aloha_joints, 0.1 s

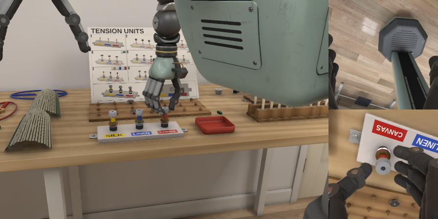R joints 98 26 -111 109 -71 1 83, 469 -103 77, 0 1 -100, 2 100 1, 31, tips 0 -25 145, 23 22 146, 0 23 146, -23 23 146. L joints 147 53 -123 140 -75 32 -99, 360 245 282, 0 0 -100, 0 -100 0, 126, tips 0 76 145, 23 -74 147, 0 -74 147, -23 -74 147. Torso joints 708. Base. Camera -178 380 356, 76 -56 -34, -59 -81 2
[2.562, 0.921, -2.146, 2.436, -1.313, 0.554, -1.722, 1.00, 0.000, 0.076, 0.145, 0.023, -0.074, 0.147, 0.000, -0.074, 0.147, -0.023, -0.074, 0.147, 1.715, 0.459, -1.938, 1.904, -1.235, 0.025, 1.450, 0.24, 0.000, -0.025, 0.145, 0.023, 0.022, 0.146, 0.000, 0.023, 0.146, -0.023, 0.023, 0.146, 0.708, 0.000, 0.000, 0.000]

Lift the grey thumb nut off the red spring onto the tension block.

[2.561, 0.921, -2.146, 2.437, -1.312, 0.552, -1.722, 1.00, 0.000, 0.076, 0.145, 0.023, -0.074, 0.147, 0.000, -0.074, 0.147, -0.023, -0.074, 0.147, 1.724, 0.454, -1.954, 1.908, -1.221, 0.025, 1.954, 0.24, 0.000, -0.025, 0.145, 0.023, 0.023, 0.146, 0.000, 0.024, 0.146, -0.023, 0.023, 0.146, 0.709, 0.000, 0.000, 0.000]
